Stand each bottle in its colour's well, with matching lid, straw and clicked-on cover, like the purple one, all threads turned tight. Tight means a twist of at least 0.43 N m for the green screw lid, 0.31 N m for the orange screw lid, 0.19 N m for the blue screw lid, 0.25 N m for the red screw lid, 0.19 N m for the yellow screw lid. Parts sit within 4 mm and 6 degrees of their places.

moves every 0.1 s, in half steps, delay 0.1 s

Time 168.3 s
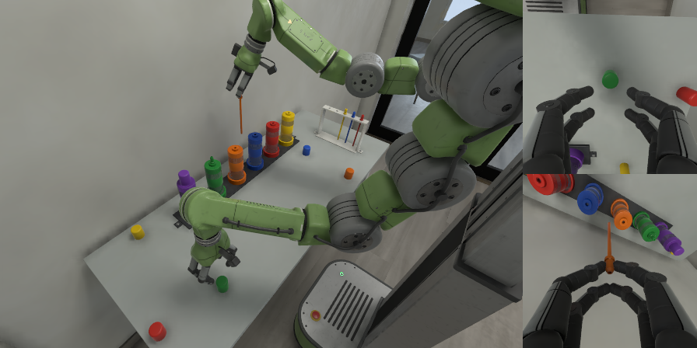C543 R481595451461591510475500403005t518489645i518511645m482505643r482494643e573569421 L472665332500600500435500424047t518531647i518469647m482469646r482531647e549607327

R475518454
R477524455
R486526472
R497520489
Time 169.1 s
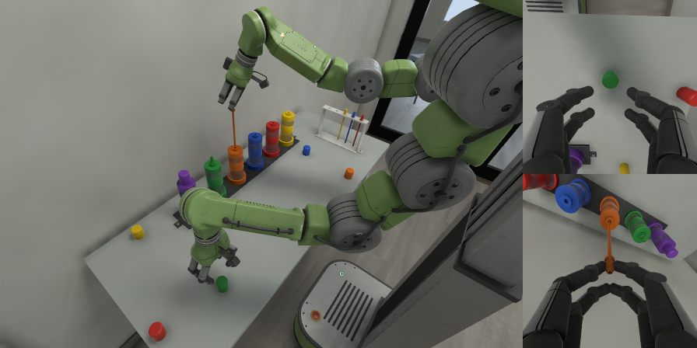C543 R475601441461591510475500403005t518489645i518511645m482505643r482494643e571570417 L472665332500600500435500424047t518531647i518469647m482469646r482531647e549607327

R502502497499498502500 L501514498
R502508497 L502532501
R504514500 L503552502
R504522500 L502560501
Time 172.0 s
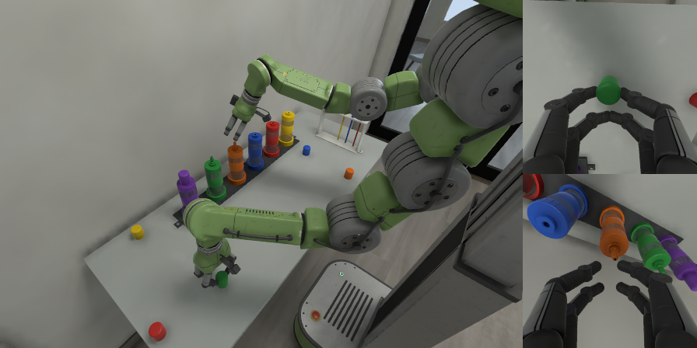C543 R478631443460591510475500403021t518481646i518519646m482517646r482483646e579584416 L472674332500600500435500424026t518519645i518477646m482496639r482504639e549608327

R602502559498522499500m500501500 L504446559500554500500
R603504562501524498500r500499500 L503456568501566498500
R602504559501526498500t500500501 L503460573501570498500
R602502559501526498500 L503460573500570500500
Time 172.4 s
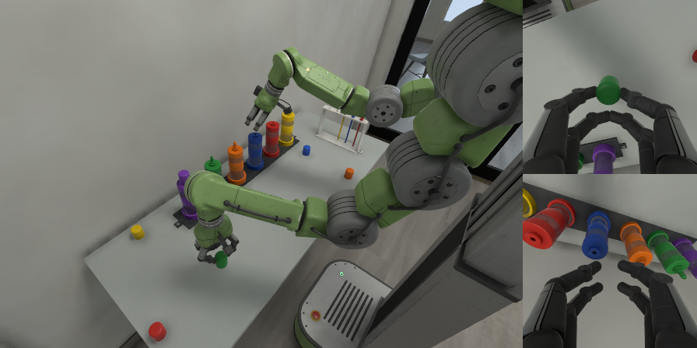C543 R500628455462591516460499408022t518481646i518519646m482519646r482481647e593590417 L473662344500600500412500453026t518519645i518477646m482496639r482504639e548607329

R602504559501526498500 L504460571500570500500
R603504557501526498500 L507460570501570498500
R603504557498526499500 L505460569501570498500
R602502559498526499500 L504460571502570501500
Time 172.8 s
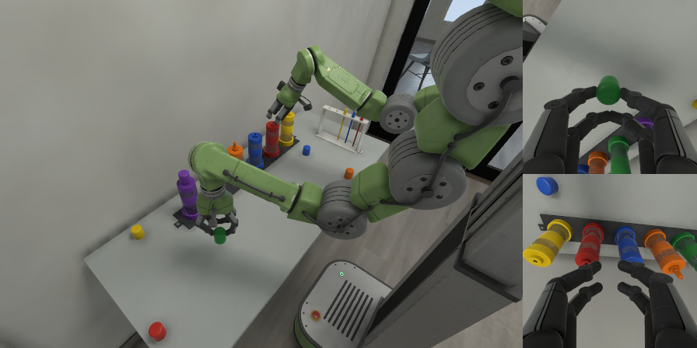C543 R520628467466591523444500417022t518481647i518519646m482519646r482481647e606595416 L473654359500600500400500502026t518519645i518477646m482496639r482504639e545604334

R602504559501526498500 L504460571502570501500
R602502559501526498500 L503460573500570500500
R600502558501526498500 L502460570501568498500t501456470i500561446m500540464r500460463
R600502558501526498500 L504460571501570498500
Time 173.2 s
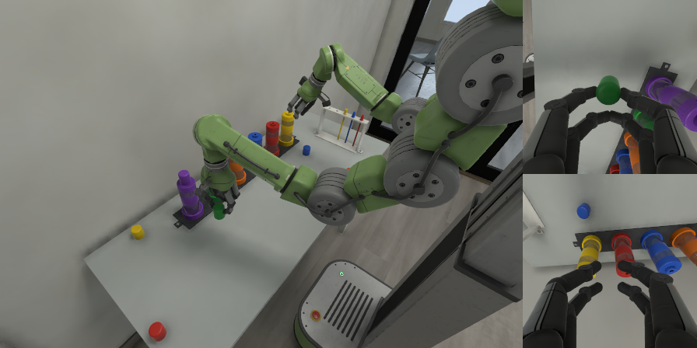C543 R542629480470591528430499429022t518481647i518519646m482519646r482480647e616597415 L474645374500600499414500551026t518519645i518477646m482496639r482504639e541600340

R600504558501526498500 L504458571502570501500
R600502558500526500500 L505460569502570501500
R601502556500526500500 L503460568503570499500
R600502555501526498500 L505460569501570498500
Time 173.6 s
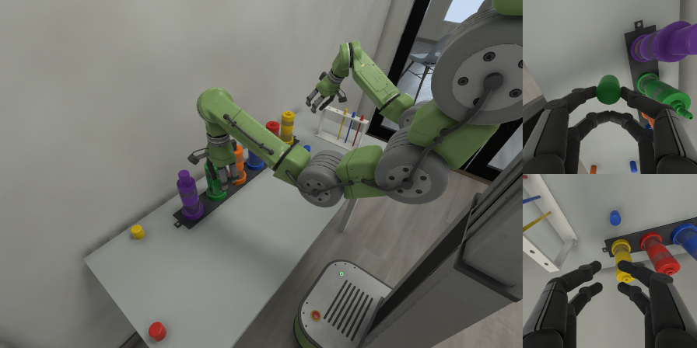C543 R560629491475591533419499441022t518481647i518519646m482519646r482480647e623598414 L474638388500600500444500583026t519519645i518477646m482496639r482504639e536594348

R599502557501526498500 L504458571500570500500
R599502557501526498500 L503460568502568501500
R597502556501524498500 L502464563502562501500
R591502550501524498500 L504468555502554501500
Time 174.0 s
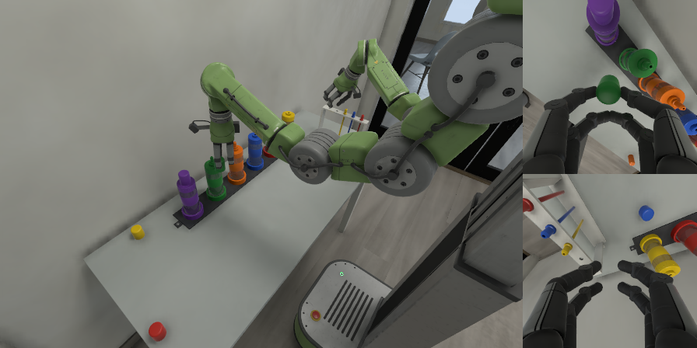C543 R584630505482591537409499459022t518481647i518519646m482519646r482480647e626599416 L475629405500600499498501600026t519519645i518477646m482496639r482504639e532586357

R570500539501518498500 L504476539502540501500
R547498526501512498500 L504484523501524498500
R524498511 L501492507501512498500
hold
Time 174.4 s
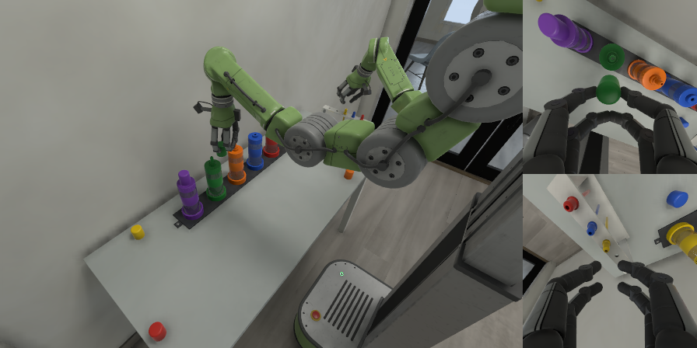C543 R598631513487591539404499471022t518481647i518519646m482519646r482480647e627599419 L475624414500600499527500596026t519519645i518477646m482496639r482504639e530580363

L500500496502500501500
R499496497500502500500
hold
R501498498500500500500
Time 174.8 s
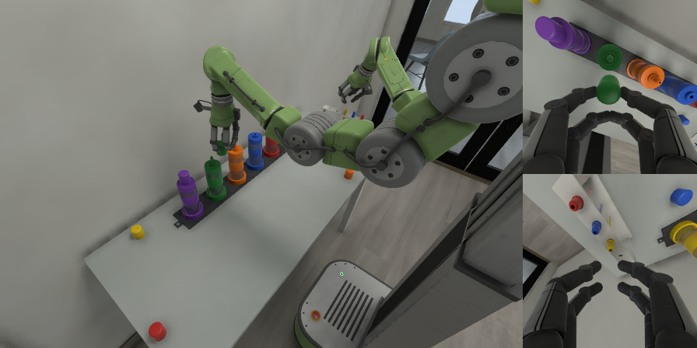C543 R600631514489591539404500473022t518481647i518519646m482519646r482480647e627598419 L475624414500600500530500595026t519519645i518477646m482496639r482504639e530580363

hold
hold
R499498497 L500498496
hold
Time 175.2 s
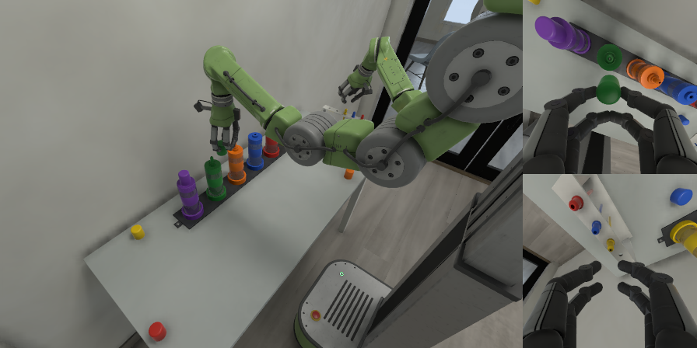C543 R600631514489591539404500473022t518481647i518519646m482519646r482480647e627598419 L475624414500600500530500595026t519519645i518477646m482496639r482504639e530580363

R500498496
hold
Li501561445
hold
R501504498 L494500499
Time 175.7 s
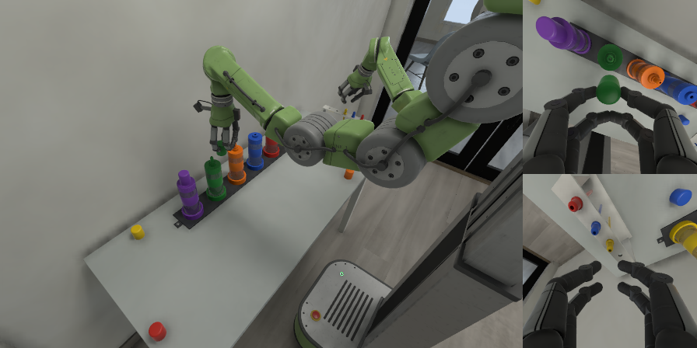C543 R600631514489591539404500473022t518481647i518519646m482519646r482480647e627598419 L475624414500600500530500595026t519519645i518477646m482496639r482504639e530580362

R499516497 L482504504497500501500
R499532497 L466516511
R499546497 L453536515496500503500
R501546498 L456550512
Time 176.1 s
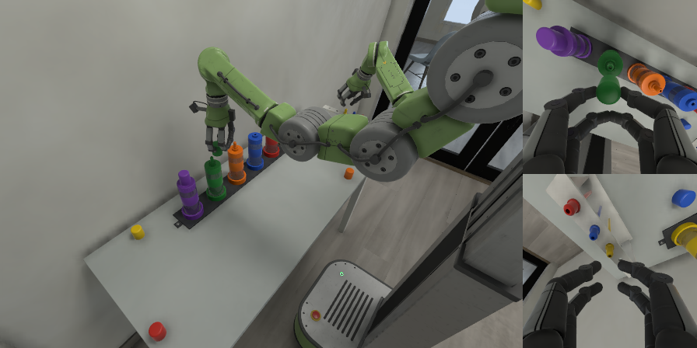C543 R600634514489591539404500473022t518481647i518519646m482519646r482480647e628599418 L471626415500600499530501595026t519519645i518477646m482496639r482504639e527579365

R501536498 L477552505499500502500t499456471i501561445
R501518498 L496546500
R502504497 L502536497
L503530495
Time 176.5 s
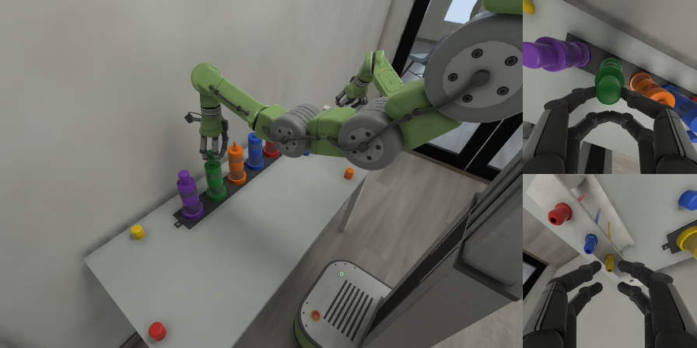C543 R599642514489591539404500473022t518481647i518519646m482519646r482480647e628601417 L465637418500600497530503595026t518519645i518477646m482496639r482504639e523579367

L502528497
L499526497
L502532497
L503534495t501456468i500561450
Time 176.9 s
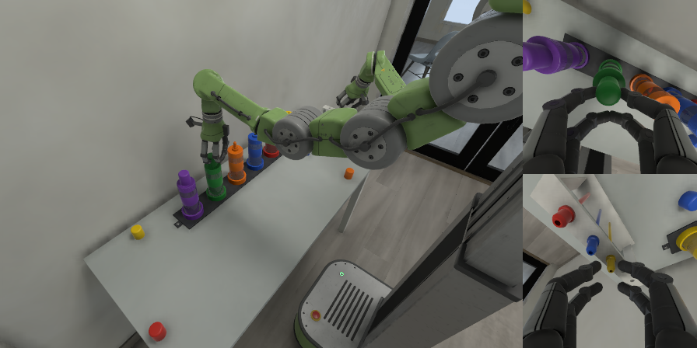C543 R600642514488591539404500473022t518481647i518519646m482519646r482480647e628601417 L465640418498600498530503595026t518518645i518477645m482496639r482504639e523580367

hold
hold
Lt500459471i500563451
L502528492
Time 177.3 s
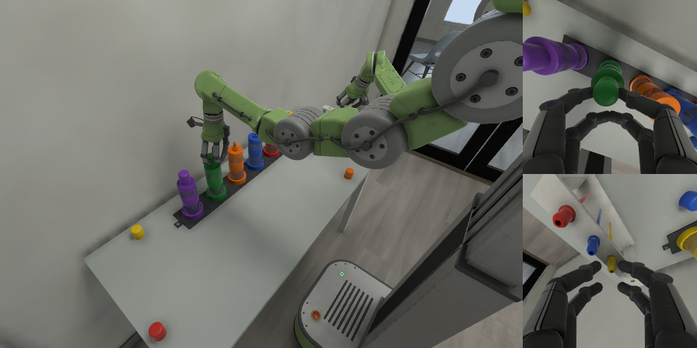C543 R600642514488591539404500473022t518481647i518519646m482519646r482480647e628601417 L465641418497600498530503595026t519515643i518474644m482496639r482504639e523580367

hold
hold
hold
R496500500
R493500501
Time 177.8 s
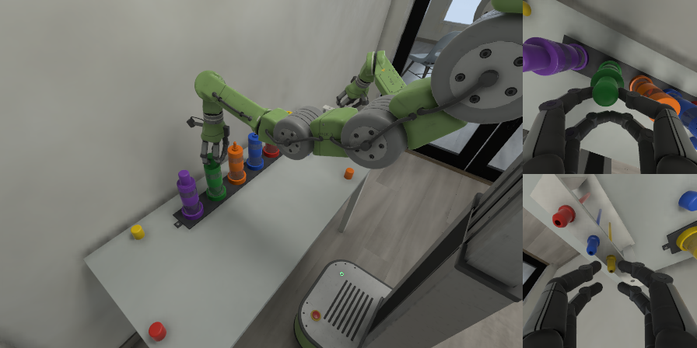C543 R600642514488591539404500473022t518481647i518519646m482519646r482480647e628601417 L465641418497600498530503595026t519515642i518473644m482496639r482504639e523580367

hold
hold
hold
R497500498t500506499i500495500m500496500r500505500 L501512494499500497500t500476488i500543480m500526483r500474483
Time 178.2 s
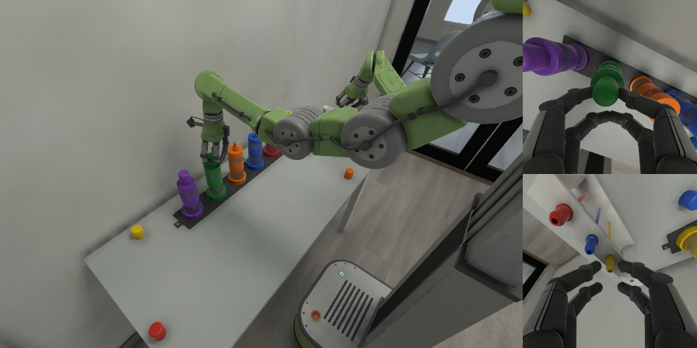C543 R600642514488591539404500473022t518481647i518519646m482519646r482480647e628601417 L465641418497600498530503595026t519515642i518473644m482496639r482504639e523580367

R497502498 L502498497500500500500t500498499i500505500m500503499r500497499
R497502498t500505500i500495500r500505500 L501498498t500501500i500500501m500500501r500500501
Rt500504500i500495500m500496500r500505500 Li500499500m500500499r500500499
Rt500504500i500495500m500496500r500505500 Lt500500499i500499499m500499499r500501499
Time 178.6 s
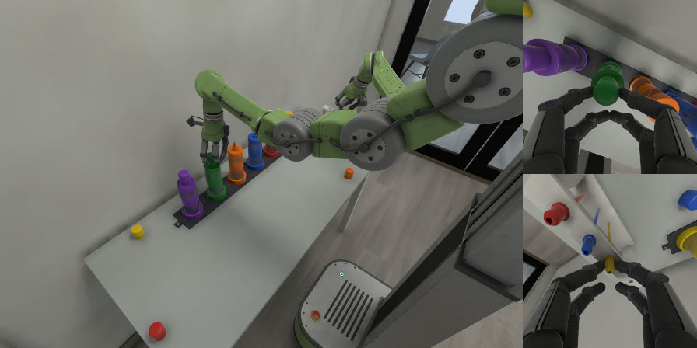C543 R599643514489591539404500473011t518487646i518514647m482515646r482485647e628601417 L465641419496600498530503595030t519517643i518471646m482494641r482507641e524581367

Rt501500500m500496500 L505496496t500501500i500499500m500499499r500501499
Rt500501499i500498499m500499500r500501499 L503490495t500510502i500493500m500486503r500514503
R501496498t500508497i500489496m500492497r500509496 L502484497t500515503i500491501m500481505r500519505
R501484498t500515493i500481491m500484492r500518491 L501472498t500511503i500494501m500481505r500519505
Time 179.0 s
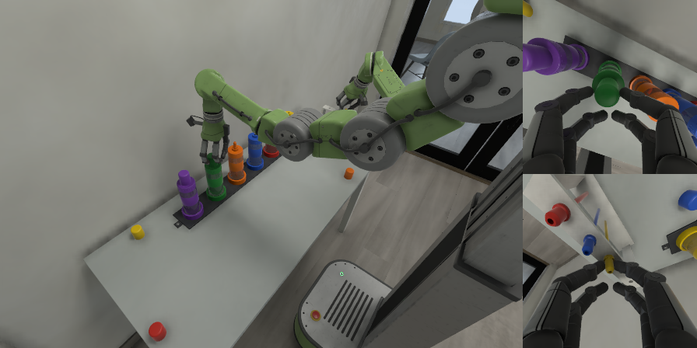C543 R599643514489591539404500473009t519487647i518512647m482512646r482490646e628601417 L465640418496600498530503595041t519524644i518467646m482486642r482514642e524581367

R501466498t500518491i500476487m500479489r500521489 L500458500t499504502i500499501m500488503r500512503
R501436498t500516492m500483491 L501452498i500503501m500493502r500507502
R501410498t500516492 L502454497i500504500r500504501
R501394498 L502466497i500505500r500502500
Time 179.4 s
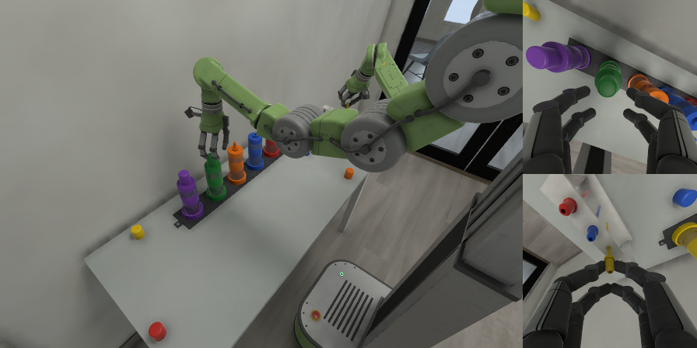C543 R599636514489591539404500473005t519490646i518511646m482507644r482496643e628600418 L465633418496600498530503595051t518531647i518464647m482471646r482529646e524579367

R501390498 L500478496t500501500m500499500
R501390498 Li500502500m500499500
R494394499498498499500 L501496498
R469410499498492499500e481448535 Le498500503
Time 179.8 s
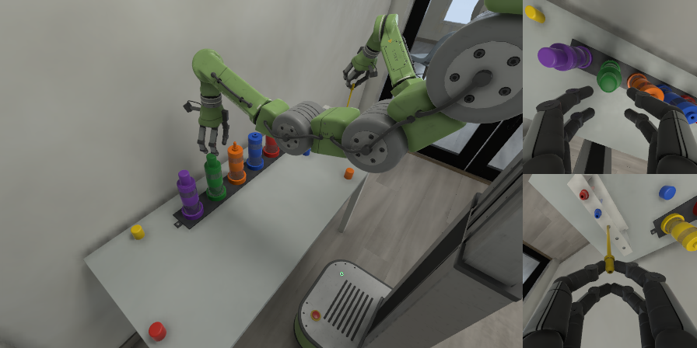C543 R599611514488591539404500472005t519490646i518511646m482507644r482496643e626593424 L465628418497600498530503595047t518532647i518468647m482469647r482531646e523577367

R439430498500484500500
R414458498500478500500
R400480499500476500500
R394490498500474500500
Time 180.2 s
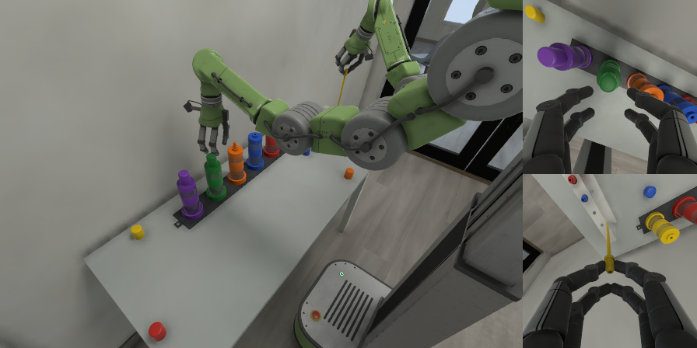C543 R585598514484591537408500461005t519490646i518511646m482507644r482496643e621584431 L465628418497600498530503595048t518532647i518468647m482469647r482531646e523577368

R392490497500474500500
R392490497502474501500
R394488498502474501500
R396490497501474503500
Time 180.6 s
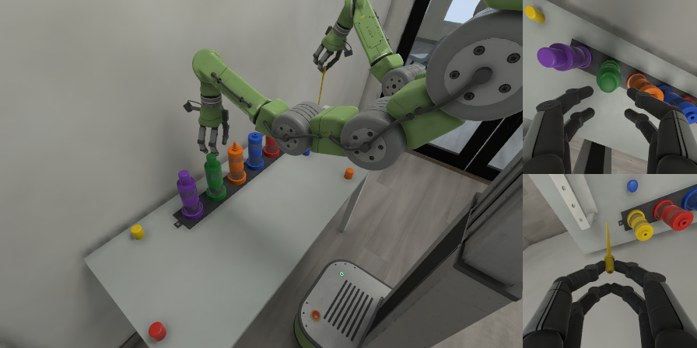C543 R562596514478592534417501445005t519490646i518511646m482507644r482496643e611581437 L465628418497600498530503595048t518532647i518468647m482469647r482531646e523577368

R405490498501476503500
R429492497501482503500
R454494497500488500500
R479498497500494500500
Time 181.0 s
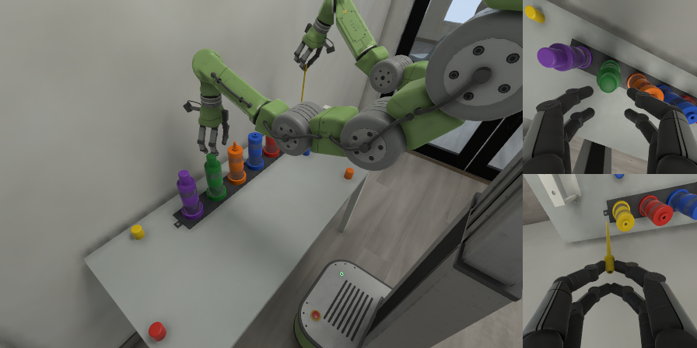C543 R544595514473592530426500433005t519490646i518511646m482507644r482496643e602576442 L465628418497600498530503595048t518532647i518468647m482469647r482531646e524577368

hold
R503498499501498503500
R503498499
hold
